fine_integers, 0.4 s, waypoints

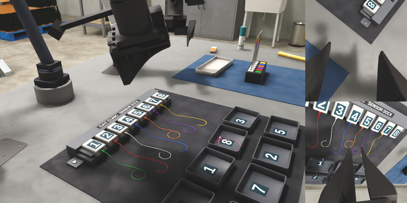R 280 -107 137, 11 28 -95, -45 87 20, 16. L 286 195 127, 19 -60 -77, -96 -29 -1, 75. Camera 494 -520 324, -32 83 -46, 94 35 -1
28000,-10712,13675,-6571,28687,3689,1583,28607,19542,12743,21156,-15771,7643,7500

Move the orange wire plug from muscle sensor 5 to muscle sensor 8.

30986,-6735,9338,-655,31036,1419,1584,28607,19542,12743,21156,-15771,7643,7500
